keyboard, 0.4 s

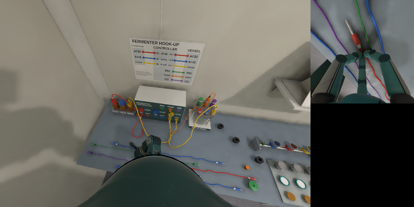R -84 858 196, -4 100 -2, 92 5 39, 4, tips 0 -9 154, 11 7 153, -8 4 154. Base. Camera 875, 0 79 62, 100 0 0

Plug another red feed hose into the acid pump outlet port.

> z16 thumb 0 22 -13 index -27 -16 -20 middle 22 -13 -22
